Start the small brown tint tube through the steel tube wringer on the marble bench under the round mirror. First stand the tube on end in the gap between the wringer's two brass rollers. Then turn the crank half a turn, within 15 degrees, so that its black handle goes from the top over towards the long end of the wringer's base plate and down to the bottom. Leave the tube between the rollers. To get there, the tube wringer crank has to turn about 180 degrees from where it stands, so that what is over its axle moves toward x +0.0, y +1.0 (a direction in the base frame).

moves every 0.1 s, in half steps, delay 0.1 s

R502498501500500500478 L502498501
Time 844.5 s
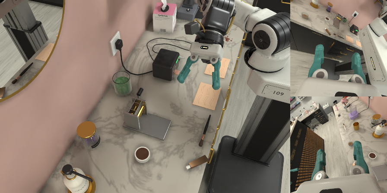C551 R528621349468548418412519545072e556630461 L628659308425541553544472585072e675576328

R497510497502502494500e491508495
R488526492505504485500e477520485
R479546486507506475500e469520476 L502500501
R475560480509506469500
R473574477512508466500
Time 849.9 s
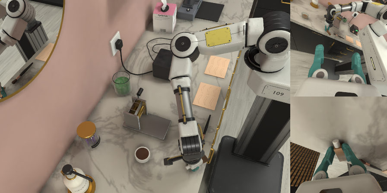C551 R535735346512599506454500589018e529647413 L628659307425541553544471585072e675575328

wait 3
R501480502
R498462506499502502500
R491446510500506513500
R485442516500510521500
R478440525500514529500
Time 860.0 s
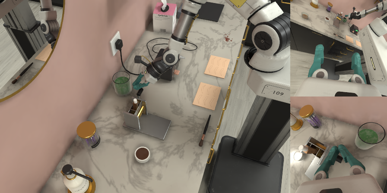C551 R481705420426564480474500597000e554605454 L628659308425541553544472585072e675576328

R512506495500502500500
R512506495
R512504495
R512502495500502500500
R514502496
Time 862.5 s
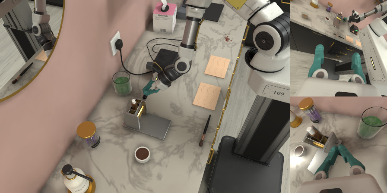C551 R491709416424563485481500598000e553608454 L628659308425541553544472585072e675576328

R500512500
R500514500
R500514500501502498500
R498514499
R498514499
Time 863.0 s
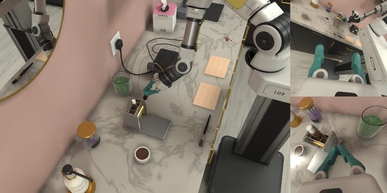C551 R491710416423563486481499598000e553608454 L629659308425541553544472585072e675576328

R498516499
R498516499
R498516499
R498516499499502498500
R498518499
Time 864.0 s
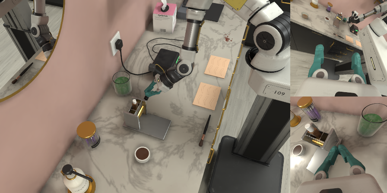C551 R492711416423562487482499598000e552610454 L629659308425541553545472585072e675576328

hold
R494520500
R494520500
R494520500
R496516499
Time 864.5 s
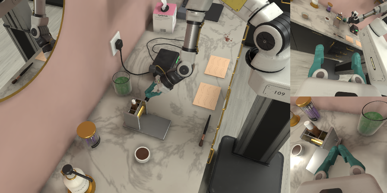C551 R493713415423563487483499599000e551611454 L629659307425541553544472585072e675576328

R498510501498502499500
hold
R498510501
R498510501
R498512501
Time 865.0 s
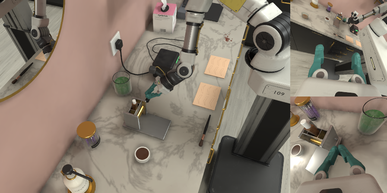C551 R493714415423563488484500599000e551612454 L628659308425541553544472585072e675576328

hold
hold
hold
R498510501
R498510501500502500500
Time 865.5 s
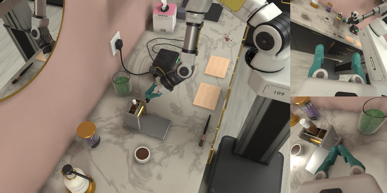C551 R493714415423563488484500599000e551613454 L628659308425541553544472585072e675576328

R498512501
R498512501
R498512501
R498512501
R498514501
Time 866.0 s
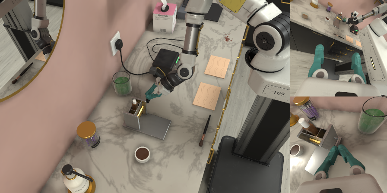C551 R493715415423562488485499599000e551614454 L628659308425541553544472585072e675576328

hold
R500512500
R500508500500502500500
R500508500
R500510500
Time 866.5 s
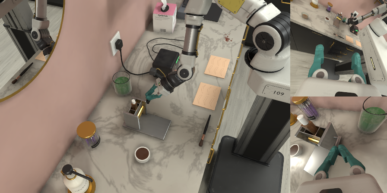C551 R493716415423562489485500599000e550615454 L628659308425541553544472585072e675576328

hold
R498510499
R498510499499502498500
R500510500
R500510500
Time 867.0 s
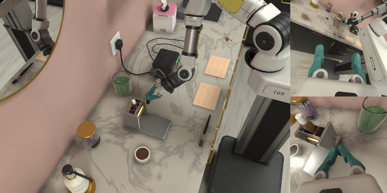C551 R493717415423563489486500599000e550616454 L628659308425541553544472585072e675576328

R500510500
R500512500
hold
R500512500500502500500
R500512500
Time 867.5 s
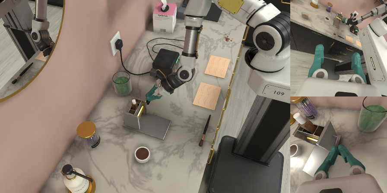C551 R493717415422562490486500599000e550616454 L628659308425541553544472585072e675576328

R500514500
hold
R500514500
hold
R500514500
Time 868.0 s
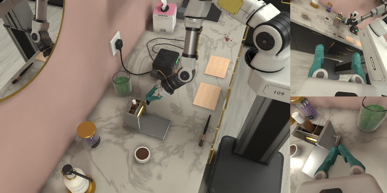C551 R493718415422562491487499599000e550617454 L628659308425541553544472585072e675576328

R498514499499502498500
R498516499
R498516499
R498516499
hold
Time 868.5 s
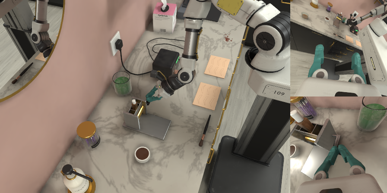C551 R493719415422562491488499599000e549618454 L628659308425541553544472585072e675576328

R500512500
R500510500499502498500
R500512500
R500512500
R500512500
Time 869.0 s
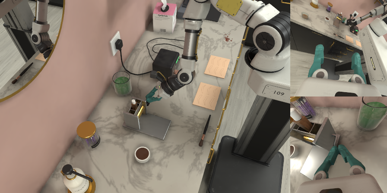C551 R493720415422562492489499599000e549619454 L628659308425541553544472585072e675576328

R498512499
R498514499
hold
R498514499
R498514499499502498500
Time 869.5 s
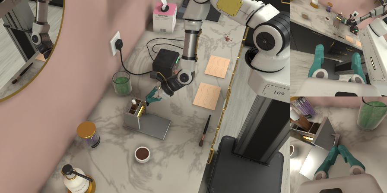C551 R493720415422562492489499599000e549620454 L628659308425541553544472585072e675576328

R498516501
hold
R498516501
hold
R498516501499502498500
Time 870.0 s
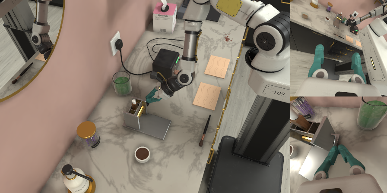C551 R493721415422562493490499599000e549620454 L629659308425541553544472585072e675576328

R498516499
R496516499
R496516499
hold
hold
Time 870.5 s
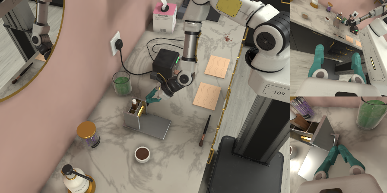C551 R493721416421561493491499600000e548621454 L629659308425541553544472585072e675576328

hold
hold
R498516499
R498516501
R498518501
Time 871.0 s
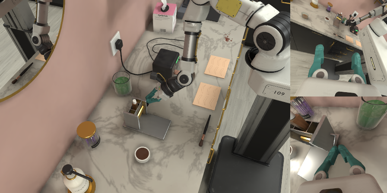C551 R493722416421561493491499600000e548621454 L629659308425541553544472585072e675576328

hold
R496516499499502498500
hold
R498512499
hold
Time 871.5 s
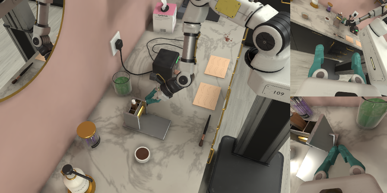C551 R492723416421562494492499600000e548622454 L628659308425541553544472585072e675576328

R498512499
hold
R498514501
hold
R498514501499502498500
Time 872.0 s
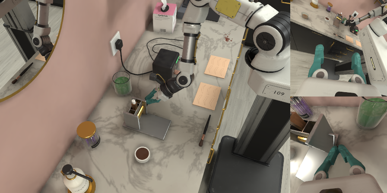C551 R492723416421561494491499600000e548623454 L628659308425541553544472585072e675576328

hold
hold
R498514501
hold
R498514501
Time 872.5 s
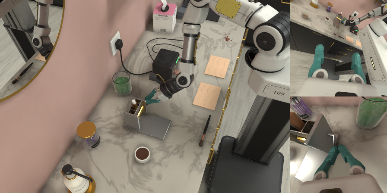C551 R492724416421561494492499600000e548623454 L628659308425541553544472585072e675576328

R498514501
R498516501499502498500
hold
R496516501
hold
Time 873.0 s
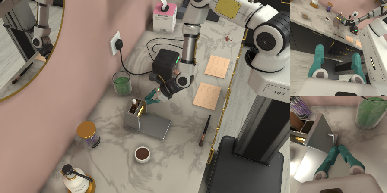C551 R492724416421561495493499600000e548624454 L629659308425541553544472585072e675576328

R496514501
R496516501
R495516503
R495516503499502498500
hold
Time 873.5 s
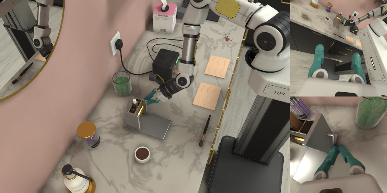C551 R491724416421561496494499600000e547624454 L629659308425541553544472585072e675576328

R494514500
R492514500
R491516502
hold
hold
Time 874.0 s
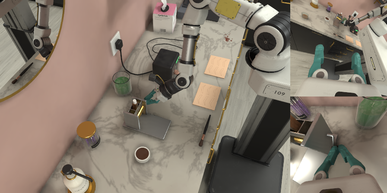C551 R491725416421561496494499600000e547625453 L629659308425541553545472585072e675576328

R491516502
R491516503498502499500
hold
R493514504
R495514503
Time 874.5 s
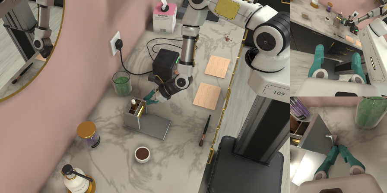C551 R490725417421561496495499600000e547625453 L628659308425541553544472585072e675576328

hold
R495514503
R493514502
hold
R493514502499502498500
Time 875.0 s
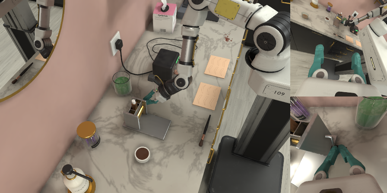C551 R490726417421561496495499600000e547626453 L629659308425541553544472585072e675576328

hold
R495512503
R495512503
hold
hold
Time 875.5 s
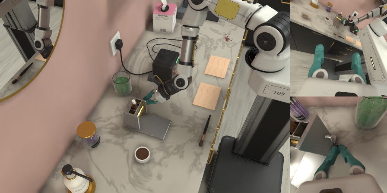C551 R490726417421561497496499600000e547626453 L629659308425541553544472585072e675576328

hold
hold
hold
hold
R495512503
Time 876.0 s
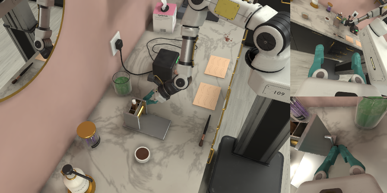C551 R489726417421561497496499600000e547626453 L628659308425541553544472585072e675576328

hold
R493512502
R493512504
hold
R493512504
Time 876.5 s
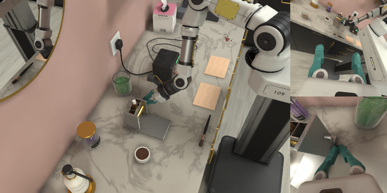C551 R489726417421561497496500600000e547626453 L629659308425541553544472585072e675576328

R491512503
R490512505
hold
R490512505
hold
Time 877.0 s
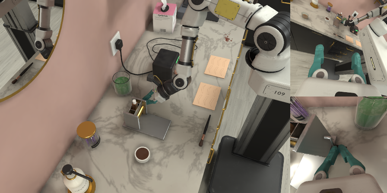C551 R489726417421561497496500600000e547626453 L629659307425541553544472585072e675576328

R488512505
hold
R488512507
hold
R488512507500502500500
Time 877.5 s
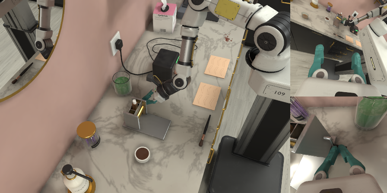C551 R488726417421561497496500600000e547626453 L629659307425541553545472585072e675576328

R488512507
R488512507
R486512506
R485512508
hold
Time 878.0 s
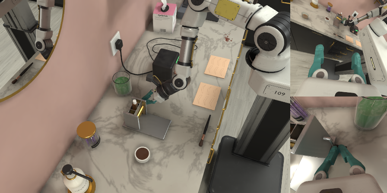C551 R488726417421561497496499600000e547627453 L629659307425541553545472585072e675576328

R488512507
R488512507
R488512507
hold
R490510505499502498500
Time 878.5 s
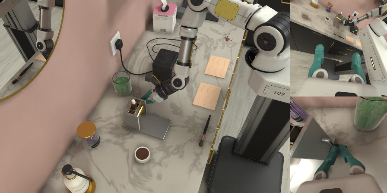C551 R487727418421561497496499600000e546627453 L629659307425541553544472585072e675576328

R489510507
Re493502494
R488510507
hold
R489510507
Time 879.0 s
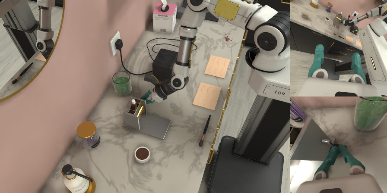C551 R486727418421561498497500600000e546626452 L629659307425541553545472585072e675575328

R488510507
hold
R488510507
R488510507
R488510507
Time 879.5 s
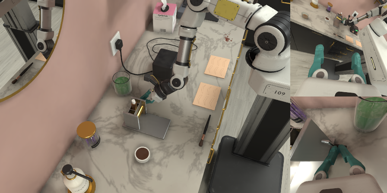C551 R486727418421561498497500600000e546626452 L629659307425541553545472585072e675575328

R488512507
R487512509
hold
R487512509
hold
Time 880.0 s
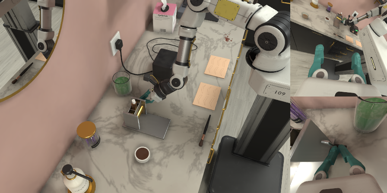C551 R485727419421561498497500600000e546626452 L629659307425541553544472585072e675575328

R487512509
R487512509
R485512508
hold
hold
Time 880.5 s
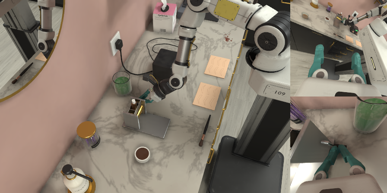C551 R485727419421561498497500600000e546626452 L629659307425541553545472585072e675575328

R488512507
hold
hold
hold
R490510505
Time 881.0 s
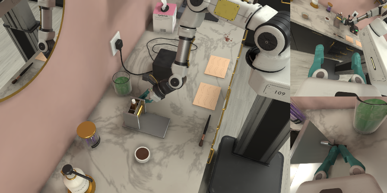C551 R484727419421561498497500600000e545627452 L629659307425541553545472585072e675575328

R492510506
R494508505
R494506505
R497502503
R497498503
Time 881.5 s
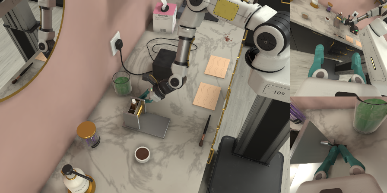C551 R484727419421562498497500600000e546626452 L628659307425541553544472585072e675575328

R499494502
R499488502
R502484501
R509480498
R516474496
